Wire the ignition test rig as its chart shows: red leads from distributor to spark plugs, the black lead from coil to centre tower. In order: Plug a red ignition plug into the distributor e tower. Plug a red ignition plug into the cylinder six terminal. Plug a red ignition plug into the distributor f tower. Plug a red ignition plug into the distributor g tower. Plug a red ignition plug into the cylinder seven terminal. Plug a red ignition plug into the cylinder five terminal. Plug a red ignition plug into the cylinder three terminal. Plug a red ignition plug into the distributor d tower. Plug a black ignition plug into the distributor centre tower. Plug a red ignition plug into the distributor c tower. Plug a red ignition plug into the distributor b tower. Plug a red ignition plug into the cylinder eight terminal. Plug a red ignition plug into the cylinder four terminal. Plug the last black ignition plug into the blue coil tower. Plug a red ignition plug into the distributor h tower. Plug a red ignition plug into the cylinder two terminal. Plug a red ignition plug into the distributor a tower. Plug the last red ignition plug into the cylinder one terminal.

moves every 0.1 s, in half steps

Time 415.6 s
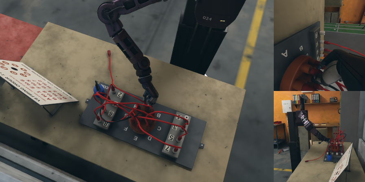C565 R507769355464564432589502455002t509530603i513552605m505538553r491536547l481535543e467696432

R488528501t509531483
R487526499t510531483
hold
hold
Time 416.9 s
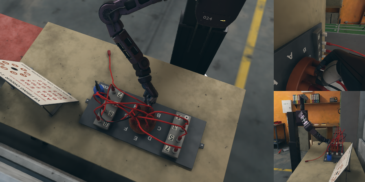C565 R507772356465564432589501455000t509537601i513553605m505538553r491536547l481535543e468698433

hold
hold
hold
R494506492t507520489i506470485m500500501r500500501l501500501
R500500493t505507497i503482493m500499504r500499503l501499502
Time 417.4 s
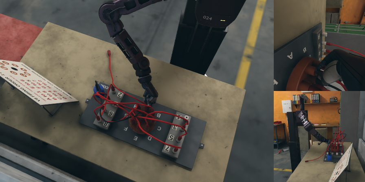C565 R507772357465564432589501455000t509537601i513553605m505538553r491536547l481535543e468698432

R502500492t504490502i501498499m500499507r500498507l501499504
R500498493t503485503i500505500m500499507r500499504l501499506
R500490493t501484503i499507501r500500502
R500482493i499507502m500500503r500500502l500499503
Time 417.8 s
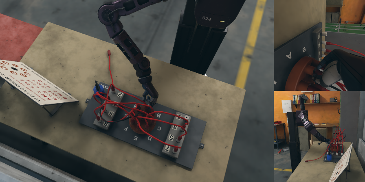C565 R507771356464565433589502454010t513524604i513556605m505536561r491534552l482533549e468697432

R502476496t500497501i499503501l500500501
R503478498t500501500i500499500l500500501
R503486498r500500502
Ri500499500
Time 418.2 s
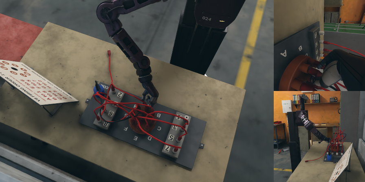C565 R507767355464565433589502454013t513521605i513558606m505536562r491534555l482533550e467695432

hold
hold
R499494496503500493500
R500488493506500487500
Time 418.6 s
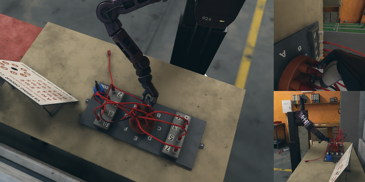C565 R507767354466567434589500454013t512521605i513558606m505536562r491534556l482533550e467695432

R500490493504500488500
hold
hold
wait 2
Rt500505500i500493500
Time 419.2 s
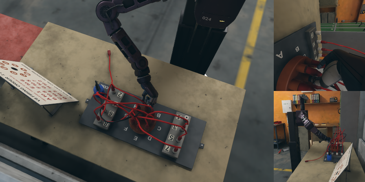C565 R507766354468569435589497454013t512521605i513558606m505536562r491534556l482533550e466694432

hold
Rt500505500i501492500
Rt500500499i501493500
Rt500502499i500496499
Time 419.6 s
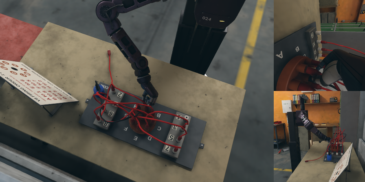C565 R507766354468569435589497454006t512525605i513551606m505537562r491534556l482533550e466694432

Rt501512497i502488495m500500499r500500499l500500499
Rt503523492i504480490m500500497r500500497l500500498
Rt503528489i505475487l501500498
R504500502499500506500m500500497r500500498l501500498
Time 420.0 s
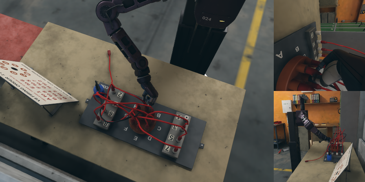C565 R507766354468569434589497454004t513526604i513548605m506537560r491534554l482533549e466694432

R507502503496500512500m500500497r500500498l501500498
R507504503494500513500r500500498
R501508502m500500497r500500498l500500498
R497512502
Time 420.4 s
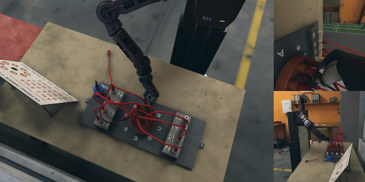C565 R508766354464564432589502454003t512526604i513548605m506537557r492534551l482533546e467695431

R494516502m500500498r500500498l500500498
R491520501t505526489m500500498r500500498
R491520501
R491522501
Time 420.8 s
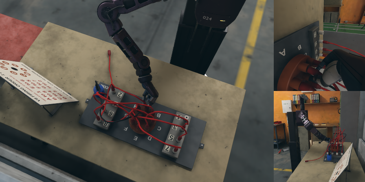C565 R507767354464564432589501454004t510527604i513549605m506537554r492534549l482533545e467695432

R491522501t506525489m500501499r500501499l500501499
hold
hold
hold
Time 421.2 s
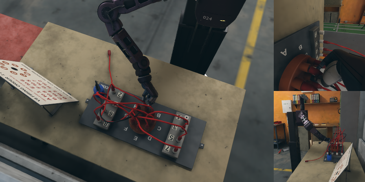C565 R507768354464563431589501455004t507528603i513551606m506538553r492534548l482534544e467696432

R502508499t504512497i503485495
R506498498t500499500i500499500
R505498497t500498500i499502500
R503498498t500497500i499504500
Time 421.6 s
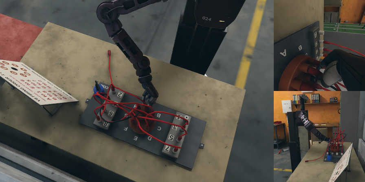C565 R507768354464564433589502454007t507526603i513553606m506538553r492534548l482534544e467695431

R504494499t502494500i500507499m500500502r500500502l500500501
R504488499t505494501i500505499m500499505r500500503l500500503
R504486499t505497501i500502500m500499503l500499502
R504488499t503500501m500499506r500501503l501498503
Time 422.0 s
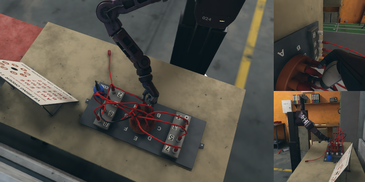C565 R508765354464564433589502454015t511520604i513558606m506537557r492534551l482533546e466694431

Ri500499500m500500502r500500503l501499503
Rt501501500m500500502r500500503
Rm499500502
Rr500500502l500500501
Rl500500501
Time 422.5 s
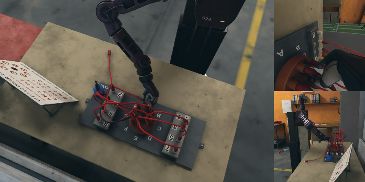C565 R508765354464564433589502454013t512521604i513558605m505536561r492534555l482533549e466694431

R502500499499500498500m500500502r500499501l500500501
Rm500500501
R500502500499500496500
R498504501500500493500
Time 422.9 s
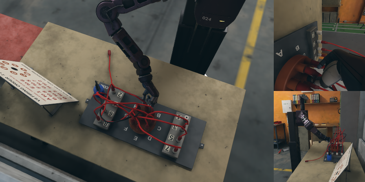C565 R508765354465565432589500454013t512522604i513558605m505536562r492534556l482533550e466694432

R498504501500500493500
R500502500499500496500
R501502502499500496500
R502500499
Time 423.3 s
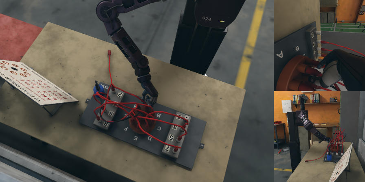C565 R507766354468566432589496454013t512522604i513558605m505536562r492534556l482533550e466695433

R502500499499500498500
hold
hold
hold
Rt500505500i500495500
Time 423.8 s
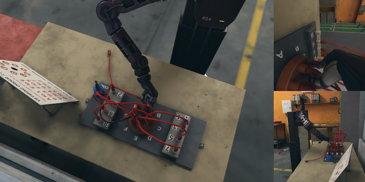C565 R507766354468566432589495454012t512522604i513558605m505536562r492534556l482533550e467695433

hold
Rt500505500i500494500
Rt501500500i500494500
Rt501499500i501494500
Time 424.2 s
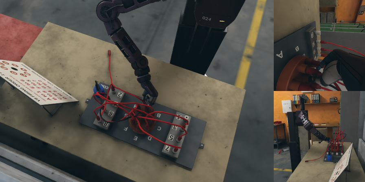C565 R507766354468566432589495454006t513525605i513551606m505536562r492534556l482533550e467695433

Rt501505498i501495498
Rt501514496i502490496m500500498r500500498l500500499
Rt502521493i503484493m500500497l500500498
R504500499501500504500t502521492i503482492r500500497l501500498
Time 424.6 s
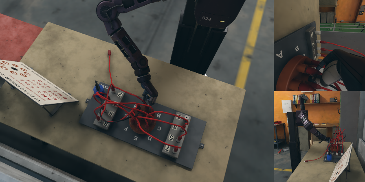C565 R507766354468566432589496454003t513527604i514550605m505536560r492534554l482533548e467695433

R507500500502500511500i503481492m500500497l501500498
R507502500503500512500t502521492i503480491r500500498l501500498
R503506501t503522492m500500497r500500498l500500498
R497512502t503523491i503478490r500500498l500500498
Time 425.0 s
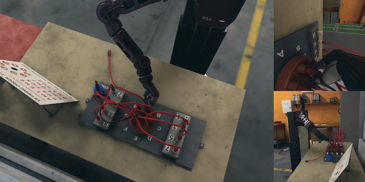C565 R508766354464564432589501454003t512528604i517550606m505536557r492533551l483533546e467695431

R492516503t504525489i502475487m500500497r500500498l500500498
R489518502i502475487r500500498
R491520501m500500498r500501498l500501499
R491522501t507525490i505475488m500501498l500501499
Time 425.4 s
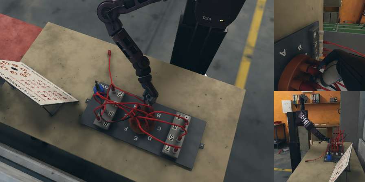C565 R507768355465564432589501454003t510528604i513551605m505537554r492534549l482533544e467695432

R493520500
R493516500
Rt508524490r499501499l500501499
Rt505524489
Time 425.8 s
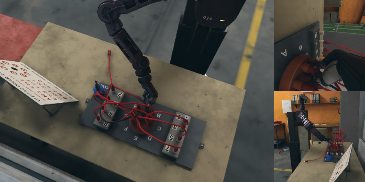C565 R507768355465564432589501455003t510529604i513552605m505538553r492535548l482534543e467696432

hold
hold
R497510499
R499508498t507522490r500501499
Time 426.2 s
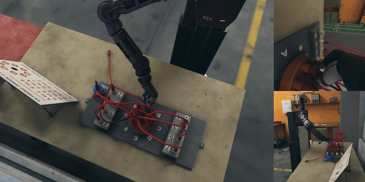C565 R507768355465564432589501454002t509530603i513552606m505538553r491535547l482535543e467696432

R499512498
R497516499501500502500
R497516499
R497516499
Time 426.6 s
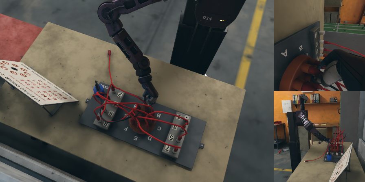C565 R507768355464563431589501455002t508530603i513552606m505538553r491536547l482535543e467696432

hold
hold
R501504497t504512496i502485495
R503496498t501500500i500499500
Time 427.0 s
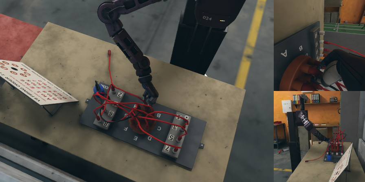C565 R507768355464564432589501454003t508529603i513552606m505537553r491536547l482535543e467696432

R503494498t500498500i500502500
Rt500497500i500504500
R506494506t501495500i500505499m500500502r500500501l500500501
R511490512t503495501m500498503r500497503l501498502
